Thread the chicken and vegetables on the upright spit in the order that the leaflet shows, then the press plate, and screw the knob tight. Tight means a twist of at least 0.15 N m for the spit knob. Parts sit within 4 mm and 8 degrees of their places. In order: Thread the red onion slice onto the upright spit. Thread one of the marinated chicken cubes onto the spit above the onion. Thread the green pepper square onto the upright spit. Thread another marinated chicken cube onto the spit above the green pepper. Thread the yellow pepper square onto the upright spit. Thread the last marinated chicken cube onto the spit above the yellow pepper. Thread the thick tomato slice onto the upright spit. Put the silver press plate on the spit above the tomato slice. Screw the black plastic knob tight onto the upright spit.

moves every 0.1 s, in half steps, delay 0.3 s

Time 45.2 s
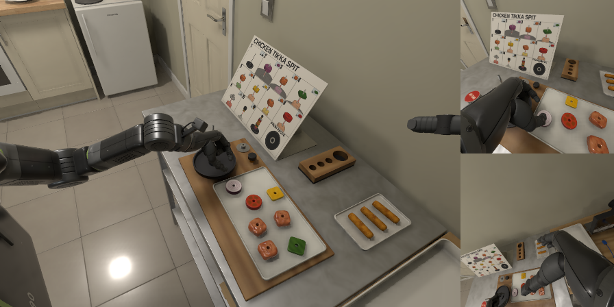C545 R561543302474557578595529511096t515488623i521606624m504606625r487607622l472604602e538567210 L497632383555581479464500407015t515476624i516436624m506456563r490457556l478459551e392631374

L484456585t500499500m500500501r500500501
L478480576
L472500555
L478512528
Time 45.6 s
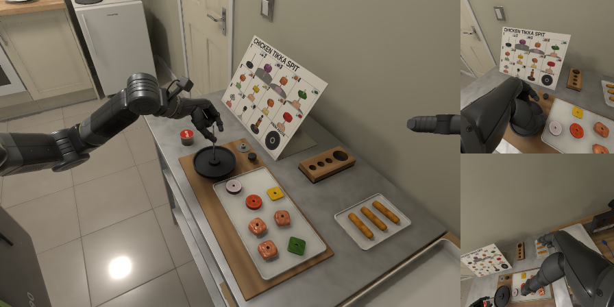C545 R561543302474557578595529511096t515488623i521606624m504606625r487607622l472604602e538567210 L492616399555581479464499407018t515477625i515430626m506457573r490460565l479461559e391623382

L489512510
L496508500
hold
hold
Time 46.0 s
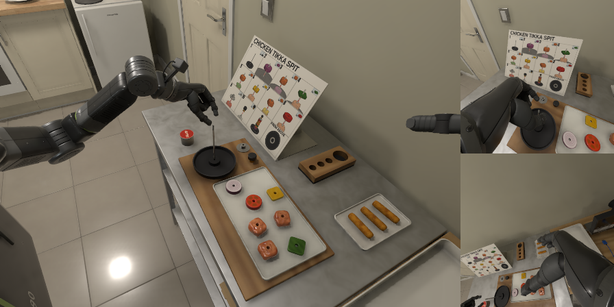C545 R560543302474558578595529511096t515488623i521606624m504606625r487607622l472604602e538567210 L488617407555581478464499407018t515476624i515430626m506457574r490460566l479461559e387622383

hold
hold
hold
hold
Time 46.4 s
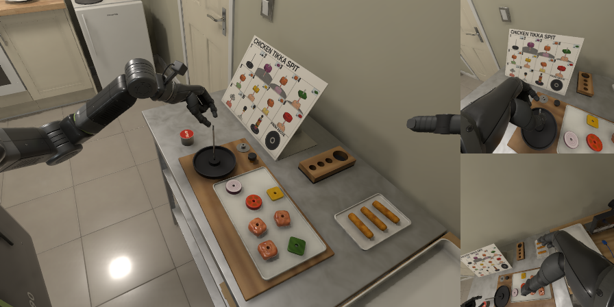C545 R561543302474558578595529511096t515488623i521606624m504606625r487607622l472604602e538567210 L488618407555581479464499407018t515476624i515430626m506457574r490460566l479461559e387622383

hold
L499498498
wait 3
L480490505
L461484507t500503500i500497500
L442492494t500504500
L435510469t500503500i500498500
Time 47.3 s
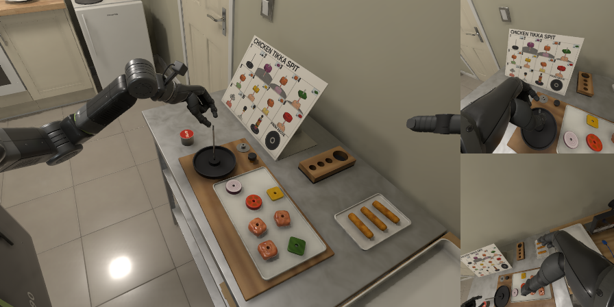C545 R561543302474558578595529511096t515488623i521606624m504606625r487607622l472604602e538567210 L488618407555581478464499407018t515476624i515430626m506457574r490460566l479461559e386622383

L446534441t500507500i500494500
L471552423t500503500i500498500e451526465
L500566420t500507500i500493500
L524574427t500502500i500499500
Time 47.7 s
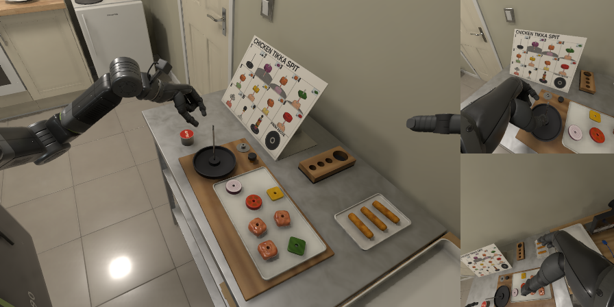C545 R560543302474558578595529511096t515488623i521606624m504606625r487607622l472604602e538567210 L475619401555581479464500407024t515480624i515426626m506457574r490460566l479461559e373623380

L549576444t500507500i500493500
L567570464t500508500i500493500
L578566477502500499500t500507500
L577558486502500499500
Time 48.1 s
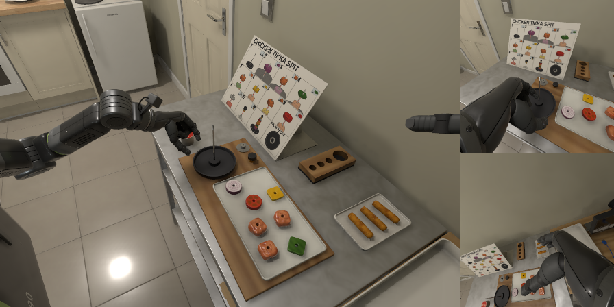C545 R560543302474558578595529511096t515488623i521606624m504606625r487607622l472604602e538567210 L477633388555581479464500407031t515485624i515421626m506457574r490460566l479461559e373632371

L561542494
L539526498i500499500
L515516500
L504510500
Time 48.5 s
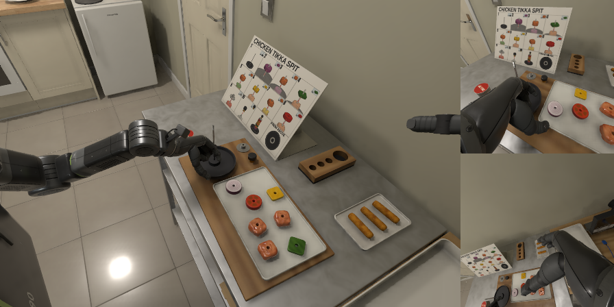C545 R561543302474558578595529510096t515488623i521606624m504606625r487607622l472604602e538567210 L494646383555581479464500407042t515493624i515415626m506457574r490460566l479461559e386638365

L498506501
hold
hold
hold
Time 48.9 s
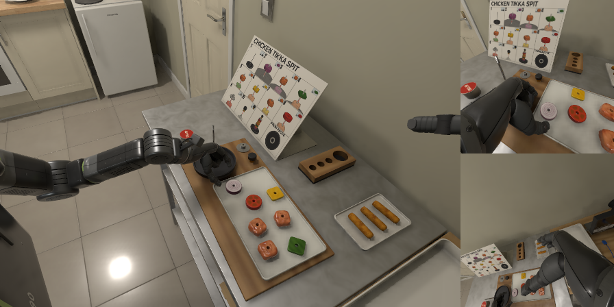C545 R561543302474558578595529511096t515488623i521606624m504606625r487607622l472604602e538567210 L498650383555581479464500407043t515493624i515414626m506457574r490460566l479461559e388639364

L507512497
L519528493
L530544488
L530550488
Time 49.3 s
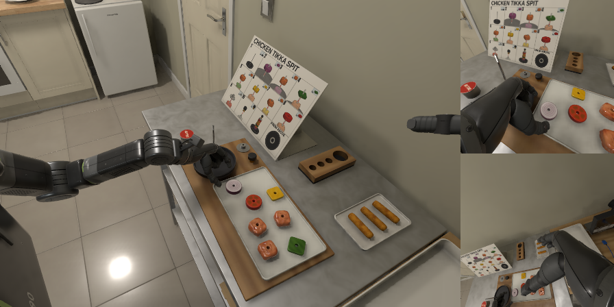C545 R561543302474558578595529511096t515488623i521606624m504606625r487607622l472604602e538567210 L498651383555581479464500407043t515493624i515414626m506457574r490460566l479461559e388640364

L520542491e510508489
L506530495e502504495
L498514501
hold
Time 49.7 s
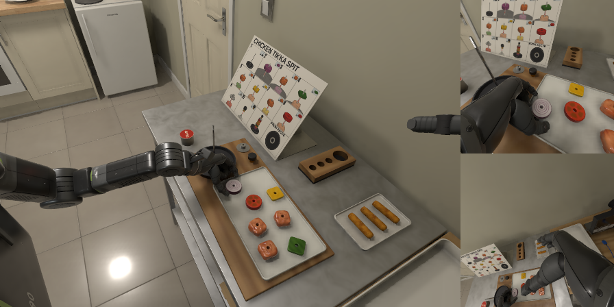C545 R561543302474557578595529510096t515488623i521606624m504606625r487607622l472604602e538567210 L504661381555581479464500407043t515493624i515414626m506457574r490460566l479461559e392642360

L497510499t500494500i500505500
Lt499489500i500510500
Lt499488500i500511500
Lt499489500i500511500
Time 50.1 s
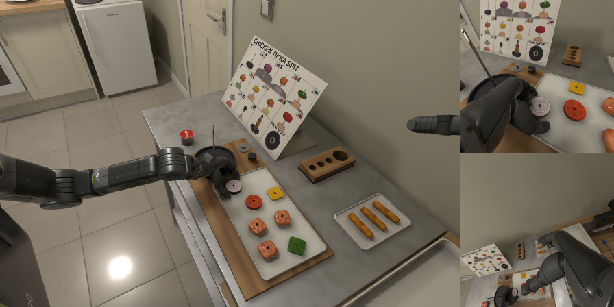C545 R560543302474557578595529511096t515488623i521606624m504606625r487607622l472604602e538567210 L504661381555581480464501407040t516491624i515416626m506457574r490460566l479461559e392642360

Lt499499500i500501500
Lt499498500i501505499r500500499
Lt499494499i501509498m500500497r500500497l500500497
hold
